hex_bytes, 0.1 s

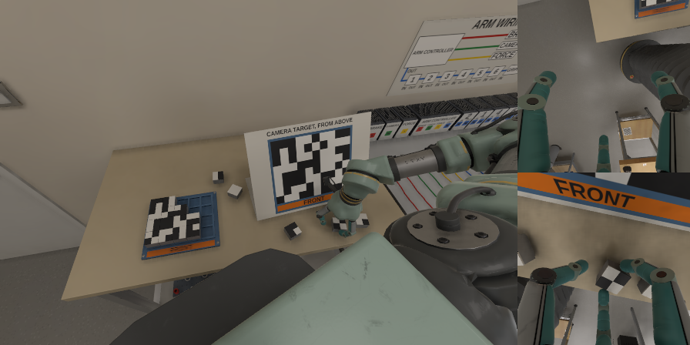R 247 637 320, 0 100 0, 100 0 -8, 54, tips 0 -34 147, 31 18 146, -30 17 146. L -499 264 8, 0 100 0, 86 0 52, 142, tips 0 82 147, 71 -41 147, -71 -41 147. Base. Head -31 50. Camera 671, 0 77 64, 100 0 0

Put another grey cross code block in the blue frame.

7FE806804800800800AE4800800800800800800800800800800800800800800800000800800800800800800800800800800800800800800
